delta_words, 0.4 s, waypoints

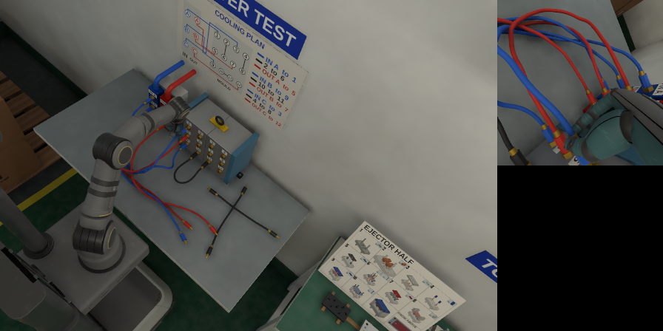R -50 1214 854, 46 89 -3, -75 41 52, 7, tips 12 29 104, 14 47 105, 3 50 105. Base. Camera 1392, 17 84 51, 98 -19 0

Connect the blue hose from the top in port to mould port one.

R right 7 away 7 ccw 1 close 7t503523490i503484493m501492496 B500500500
